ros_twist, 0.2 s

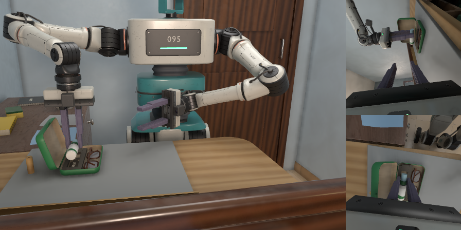R 412 -328 63, 0 -1 -100, -4 100 -1, 22. L 382 -127 123, 70 -71 0, 0 0 -100, 50. Base. Camera 1250 -148 401, -95 13 -29, 13 99 0

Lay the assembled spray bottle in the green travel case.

right_twist: {linear: {x: 0.000, y: -0.001, z: -0.006}, angular: {x: 0.04, y: -0.01, z: -0.05}}
right_gripper: {position: 0.018}
left_twist: {linear: {x: 0.000, y: 0.000, z: 0.000}, angular: {x: 0.00, y: 0.00, z: 0.00}}
left_gripper: {position: 0.050}
cmd_vel: {linear: {x: 0.000, y: 0.000}, angular: {z: 0.00}}
